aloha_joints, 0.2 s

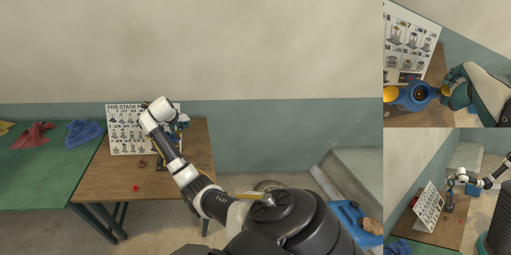R joints 33 9 88 -26 -104 57, 520 -385 244, 1 1 -100, 33 -94 -1, 23, tips 14 26 124, 24 64 125, 6 64 125, -10 43 56, -22 42 51. Torso joints 444. Base. Head -42 41. Camera 55 -60 756, 57 -50 -65, -67 -75 0
[0.577, 0.161, 1.540, -0.456, -1.812, 0.987, 0.24, 0.014, 0.026, 0.124, 0.024, 0.064, 0.125, 0.006, 0.064, 0.125, -0.010, 0.043, 0.056, -0.022, 0.042, 0.051, 0.444, 0.000, 0.000, 0.000, -0.728, 0.709]

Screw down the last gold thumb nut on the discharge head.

[0.470, 0.286, 1.734, -0.116, -1.694, 0.623, 0.33, 0.014, 0.022, 0.124, 0.024, 0.070, 0.125, 0.006, 0.070, 0.125, -0.010, 0.041, 0.058, -0.022, 0.041, 0.052, 0.444, 0.000, 0.000, 0.000, -0.727, 0.709]
